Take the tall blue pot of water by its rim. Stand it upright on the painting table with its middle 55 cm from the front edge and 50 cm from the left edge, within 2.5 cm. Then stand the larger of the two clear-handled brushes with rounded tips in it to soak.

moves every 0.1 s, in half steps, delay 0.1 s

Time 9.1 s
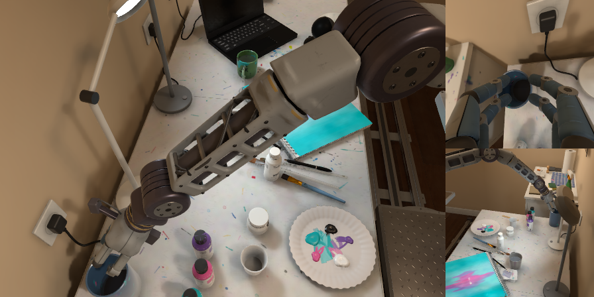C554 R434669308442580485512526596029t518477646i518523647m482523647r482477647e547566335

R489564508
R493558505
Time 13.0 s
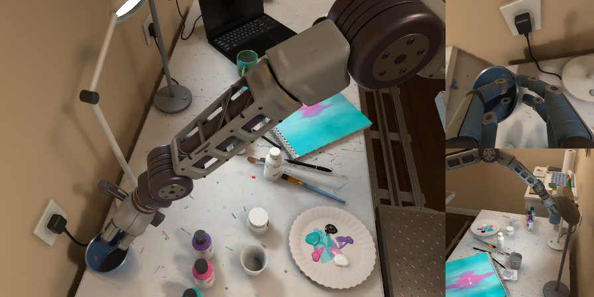C554 R438669324441580490519526595000t518486645i518501644m482511645r482495645e548557343

R540492599499514498500
R540494599500514500500
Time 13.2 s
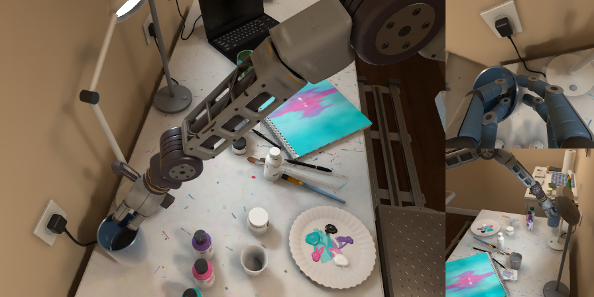C554 R443668337441581493525526593000t518486645i518501644m482511645r482495645e549553348

R540496599500514500500
R539496597500514500500
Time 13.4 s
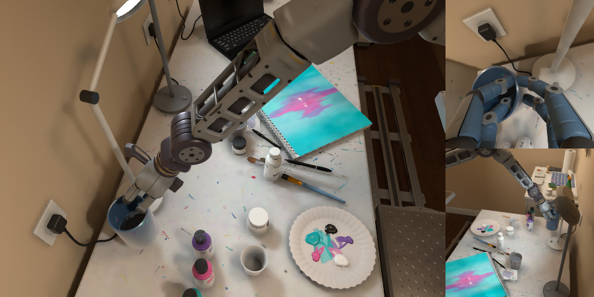C554 R447668347441581496529525592000t518486645i518501644m482511645r482495645e550549353

R541496596498516501500
R541496596498516501500
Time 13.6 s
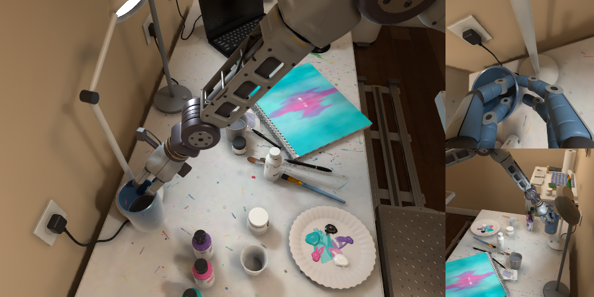C554 R452668358441581499534526591000t518486645i518501644m482511645r482495645e551546358

R541498596500516500500
R541498596500514500500
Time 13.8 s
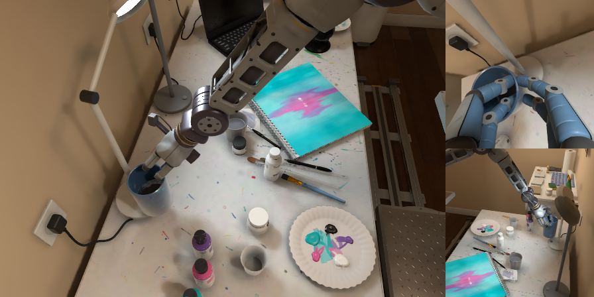C554 R456668368441581503539526589000t518486645i518501644m482511645r482495645e552543363

R542500598500516500500
R540500599498516501500i500474482m500466479
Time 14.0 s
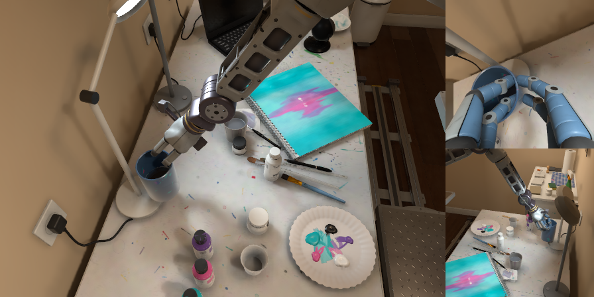C554 R459668376441581505542525587000t518486645i518501644m482511645r482495645e554541369

R540502599498516501500
R539502597498516501500
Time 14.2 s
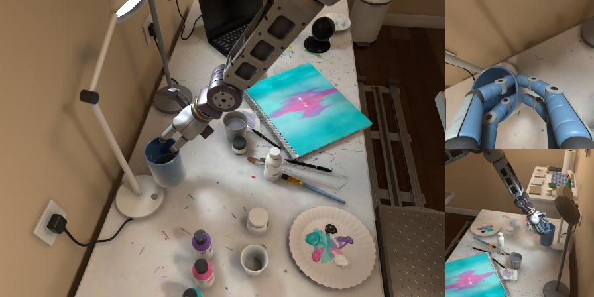C554 R463669386441580508547526584000t518486645i518502644m482511645r482495645e555540374

R541502596500516500500
R538506593500516503500
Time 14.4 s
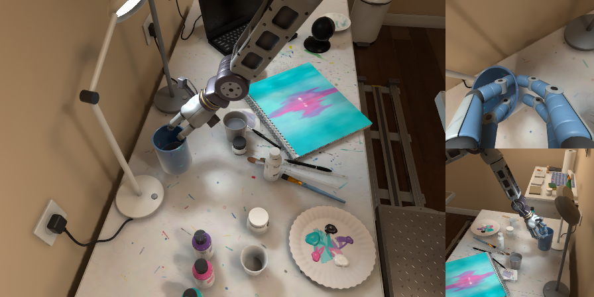C554 R468669399442580513553526581000t518486645i518502644m482511645r482495645e556540379

R529528570500512503500
R516548540498508501500
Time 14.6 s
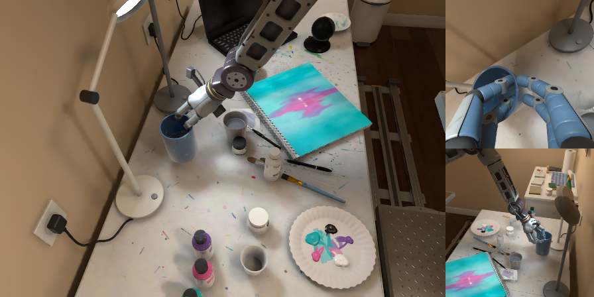C554 R472671407442580515556526578000t518486645i518502644m482511645r482495645e557541384

R508552514
R502538503
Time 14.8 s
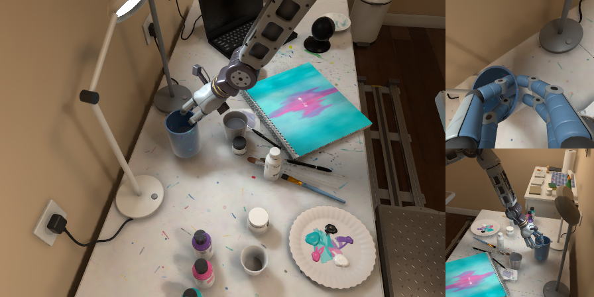C554 R472677409442580516558526577000t518486645i518502644m482511645r482495645e555545386

R502526499
R500518500
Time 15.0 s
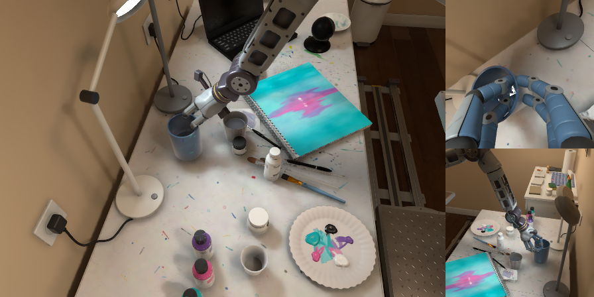C554 R473681409442580516558526577000t518486645i518502644m482511645r482495645e554548386

R502508499
hold
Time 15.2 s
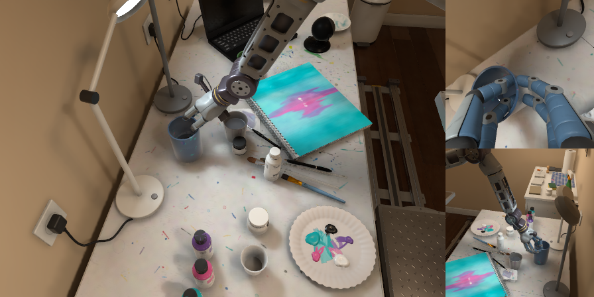C554 R473682410442580516558526577000t518486645i518502644m482511645r482495645e553549386

hold
Ri500474483r500534475
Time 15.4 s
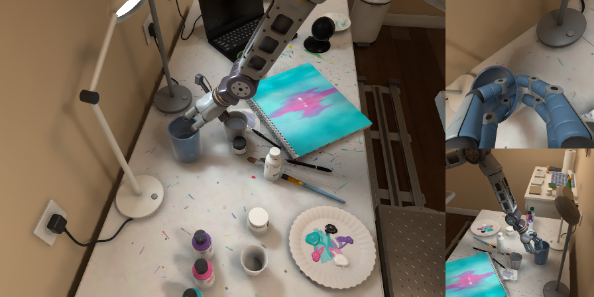C554 R473682409442580516558526577000t518486645i518502644m482511645r482495645e553549386

hold
R499502498t500516493i500481489m500475487r500525484
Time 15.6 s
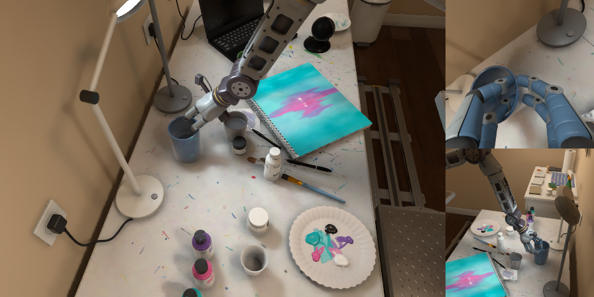C554 R473682409442580516558526577000t518486645i518502644m482511645r482495645e553549386

Rt500505498i500494497m500492497r500508496
Rt500499500i500500499m500500501r500499500
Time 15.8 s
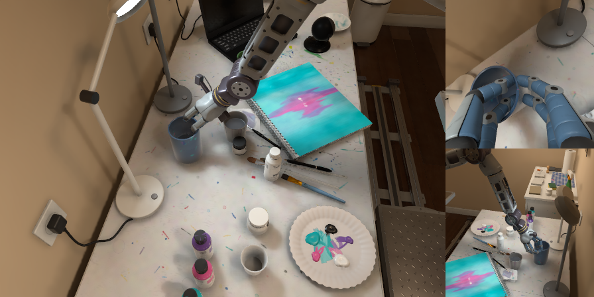C554 R472682409442580516558526577000t518486645i518502644m482511645r482495645e553549386

Ri500501500m500501500
hold
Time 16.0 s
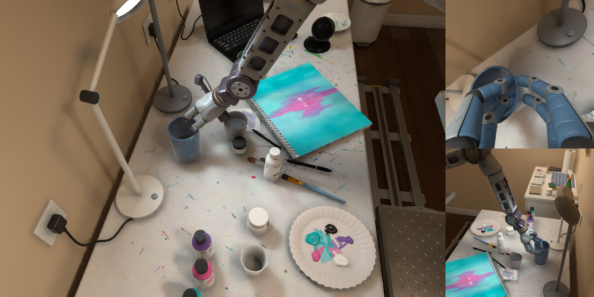C554 R472682409442580516558527577003t518484646i518503644m482512646r482493646e553549386

Rt500500499i500501500m500501499r500500499
Rt500498499i500503500m500504500r500498499
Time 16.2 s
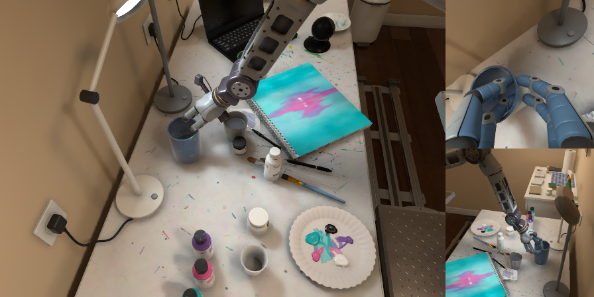C554 R472682409442580516558527577004t518483646i518504644m482512645r482492646e553549386

Rt500492500i500512501m500509500r500491499
Rt500488501i500518502m500511501r500483500
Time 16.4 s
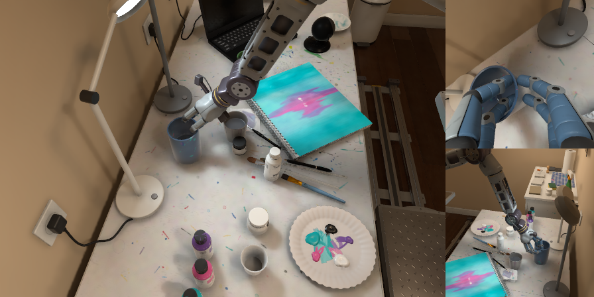C554 R472682409442580516558527577007t518482645i518505644m482514645r482490646e553549386

Ri500516502r500484500
Rt500497501i500511502r500491501
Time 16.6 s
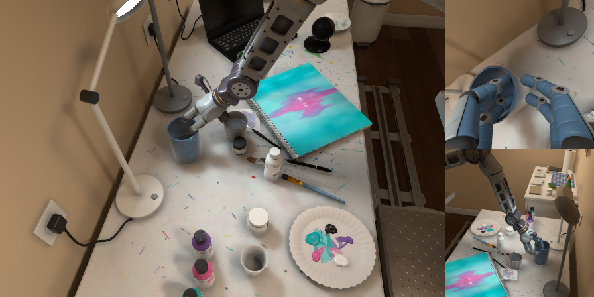C554 R473682409442580516558527577030t518472646i518518646m482522646r482478646e553549386

Ri500505501r500498501
Rt500503500
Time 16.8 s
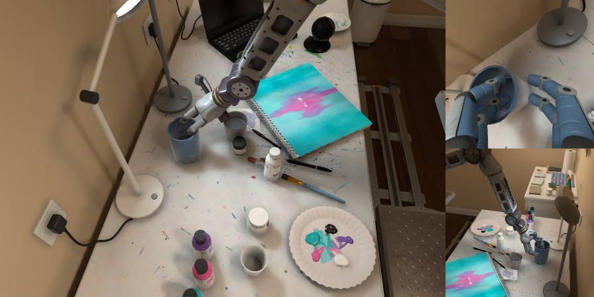C554 R473682409442580516558527577034t518472647i518523647m482523646r482475646e553549386

Rt500503500i500501500
Rt500503500
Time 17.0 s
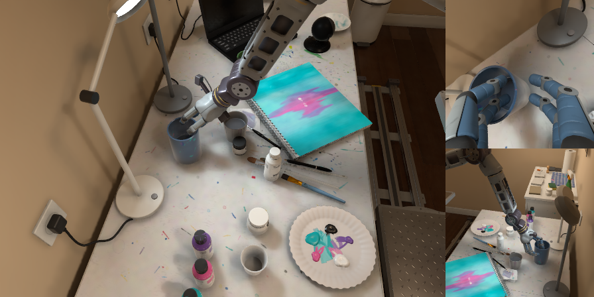C554 R473682409442580516558527577033t518474646i518523647m482523646r482476647e553549386

hold
hold
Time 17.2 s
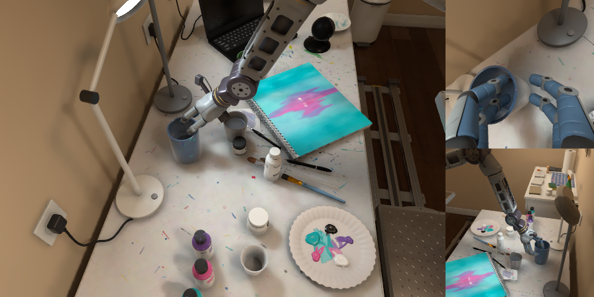C554 R472682409442580516558527577032t518475646i518523647m482523646r482476647e553549386

hold
hold
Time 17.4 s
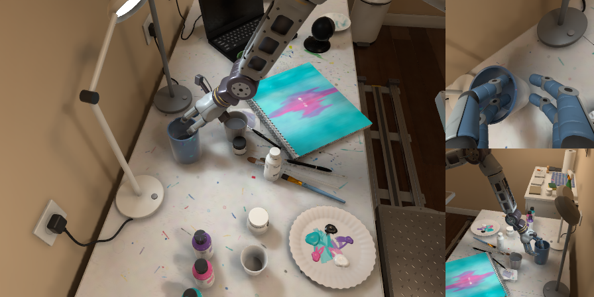C554 R472682409442580516558527577031t518476646i518524647m482523646r482476647e553549386

hold
R500502500
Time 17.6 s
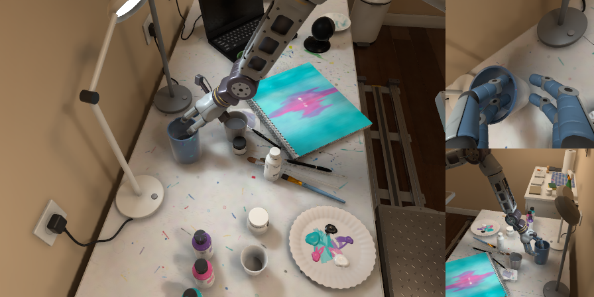C554 R472682409442580516558527577031t518476646i518524647m482523646r482476647e553549386

hold
hold
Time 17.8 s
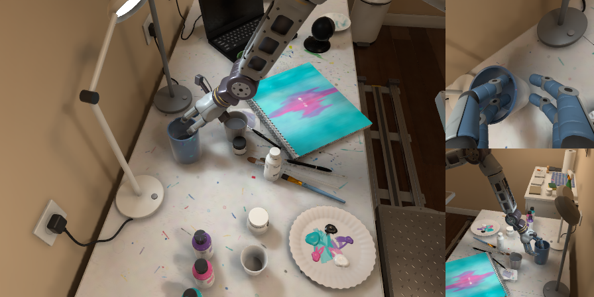C554 R472683409442580516558527577031t518476646i518524647m482523646r482476647e553549386

hold
R504482499
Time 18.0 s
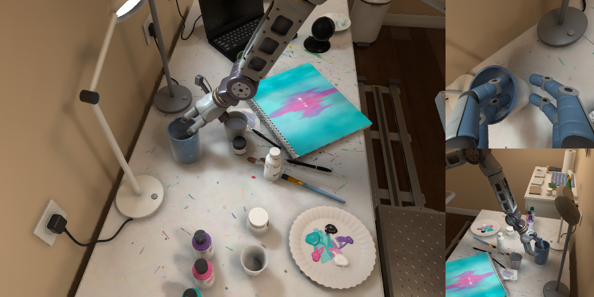C554 R472683409442580516558527577031t518476646i518524647m482523646r482476647e553549386

R512462496t500501500i500498500m500499501r500502500
R529440492500500497500t500505500i500495500m500496501r500505500
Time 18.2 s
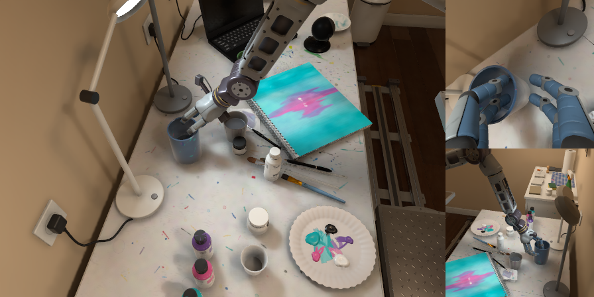C554 R474679409442580516558527577031t518476646i518523647m482523646r482476647e555546386

R545434483500498493500r500505500
R568448472499494488500t500505500i500496500m500495500r500505500
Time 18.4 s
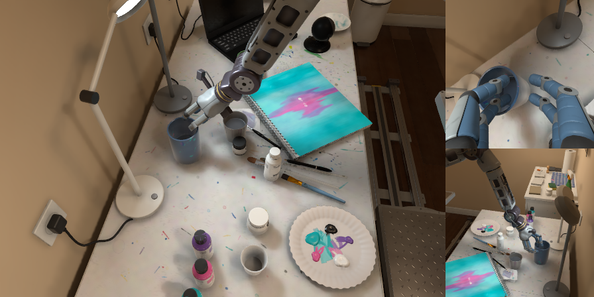C554 R478672407443581516558525578024t518480646i518520647m482521647r482480647e558538385

R587476464497494482500t500503499i500495498m500494498r500505498
R596492459496492481500t500508498i500488496m500487496r500512496
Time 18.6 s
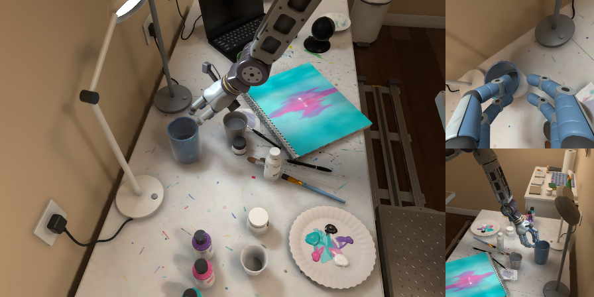C554 R487669404448584514557523579020t518482646i518518646m482518647r482482646e562532383

R596494459496492481500t500501500i500499500m500498500r500502500
R597496461498492480500t500503499i500496499m500495499r500505499
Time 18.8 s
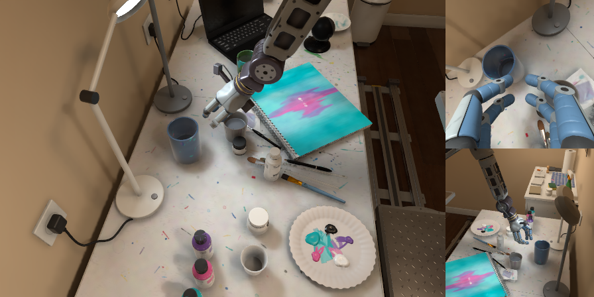C554 R497668400453588511556520580010t518486645i518512644m482512645r482488644e565527382

R596496459498492480500t500497501i500506502m500506502r500494502
R596496459498492480500
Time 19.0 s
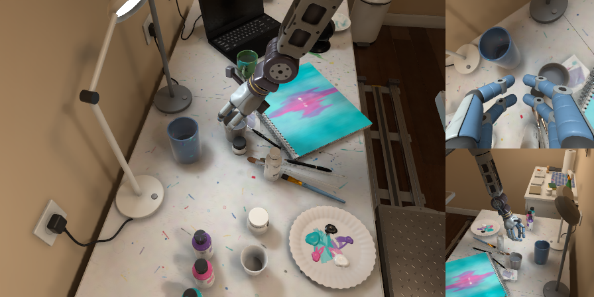C554 R505668396457590510556517581012t518485645i518513645m482512645r482487645e568523380

R596496459497490478500
R598496458497490478500i500502501r500498501
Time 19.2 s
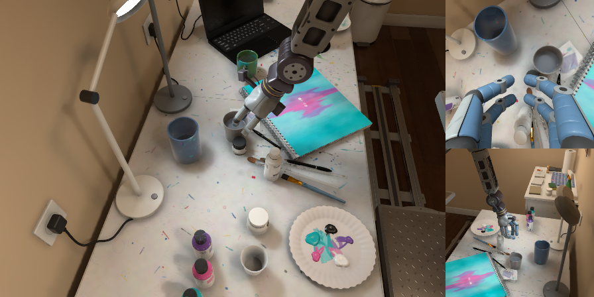C554 R518667391465594507554513583017t518483646i518517646m482517646r482483646e571519378

R598496458498490480500
R596500459498490480500
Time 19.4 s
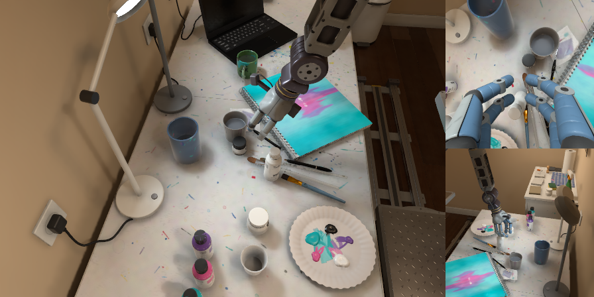C554 R528667387472596505551510585018t518483646i518518647m482517647r482482647e574516376

R595510461498488480500
R590526461497488478500
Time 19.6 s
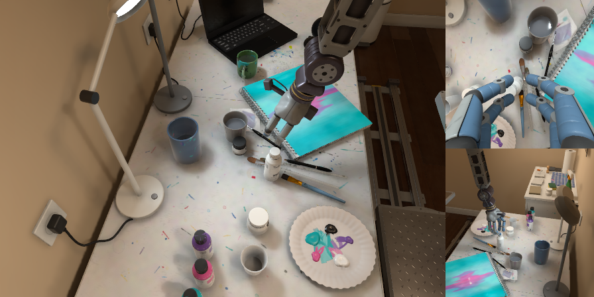C554 R536667384477597504549508587019t518483646i518518647m482517647r482482647e575514375

R586544462497488478500
R576562466498490480500
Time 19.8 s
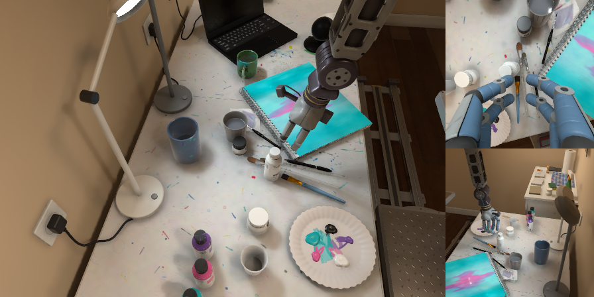C554 R547671379486599502545505589019t518483646i518518647m482517647r482482647e573516374

R565576471497492482500
R549584480499492484500
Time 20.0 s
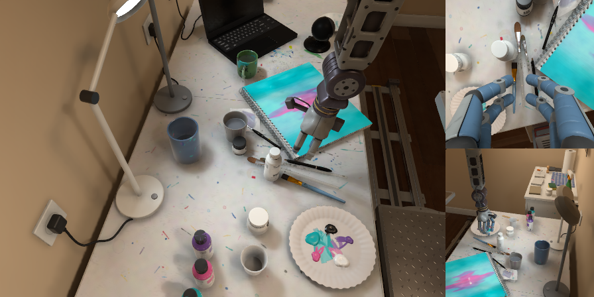C554 R553677376491600501543503590019t518483646i518518647m482517647r482482647e568522373

R538582485498492487500
R525564490499494491500
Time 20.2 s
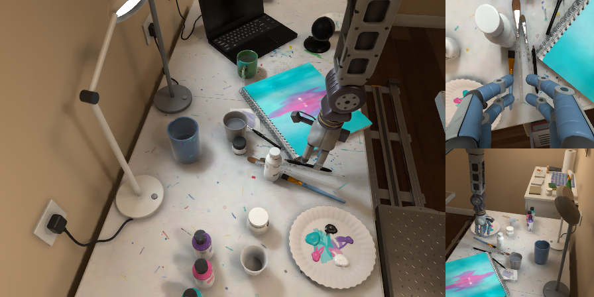C554 R558686374497600500541501591019t518483646i518518647m482517647r482482647e561530373

R514542492501498494500
R508520497
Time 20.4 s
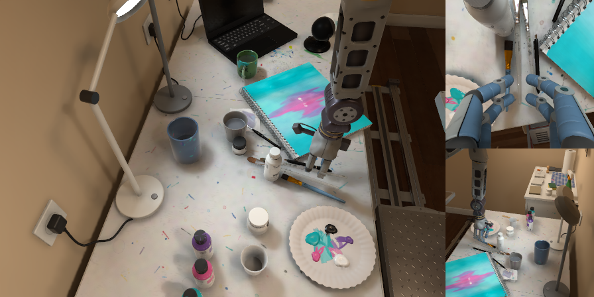C554 R561692373499600500539501592019t518483646i518518647m482517647r482482647e558535373

R502506499
hold
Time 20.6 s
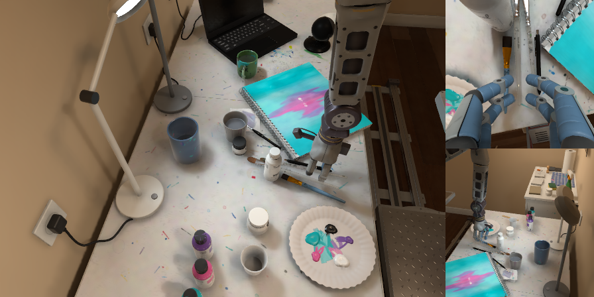C554 R561693373500600500539500592019t518483646i518518647m482517647r482482647e557536373

hold
R499520498500498500500
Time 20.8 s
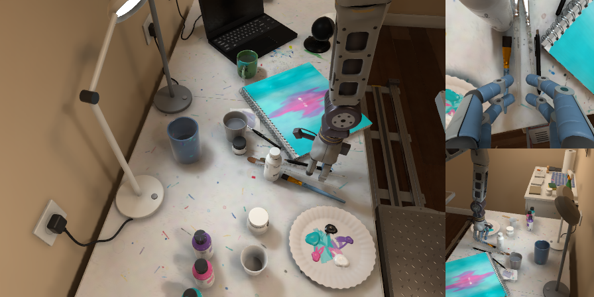C554 R561693373500600500539500592019t518483646i518518647m482517647r482482647e558536373

R498540497
R498554497
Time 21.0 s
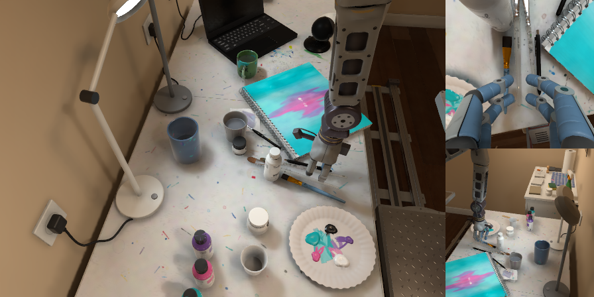C554 R561697373500600500538500592019t518483646i518518647m482517647r482482647e555540373

R499552498
R500544500
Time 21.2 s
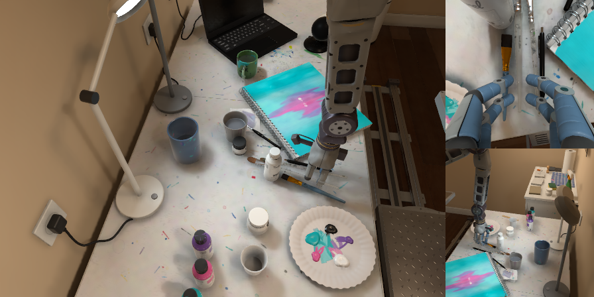C554 R561701372500600500538500592019t518483646i518518647m482517647r482482647e552545373

R500528500
R500514500
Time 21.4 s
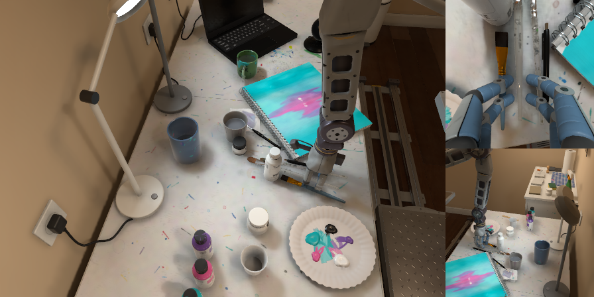C554 R561705372500600500538500592018t518483646i518518647m482517646r482483646e551548373

hold
hold
